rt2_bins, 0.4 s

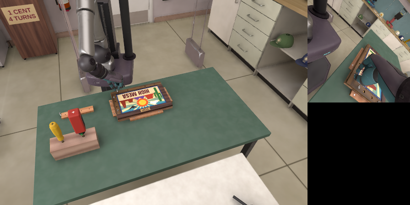R 298 108 908, 0 0 -100, -41 91 0, 0, tips 15 37 125, 16 58 125, 7 44 72, -10 41 64, -22 39 57. Base. Camera 1136 291 1675, -69 1 -73, 2 100 0

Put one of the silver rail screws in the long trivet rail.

0 129 129 122 128 128 128 255 128 128 128 128 128 128 128 128 128 128 128 128 128 128 128 128 128 128
